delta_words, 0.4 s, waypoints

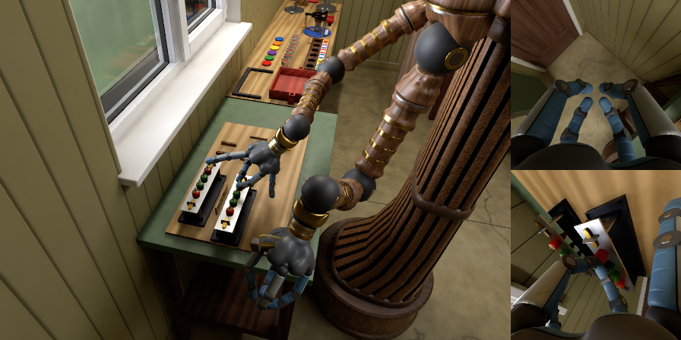R -34 857 885, -63 78 -6, 9 0 -100, 4, tips 0 -12 179, 139 0 163, 0 12 180, -141 0 161. L 35 770 410, -41 82 -41, -90 -29 33, 25, tips 0 22 179, 22 0 179, 0 -22 179, -22 0 179. Camera 981, 1 67 74, 100 -2 0

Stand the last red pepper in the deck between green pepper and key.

R right 0 tipaway 0 open 8t500495500i501500499m500505500r500500500 L right 0 open 1t500501501i500500500m500500500r500500500
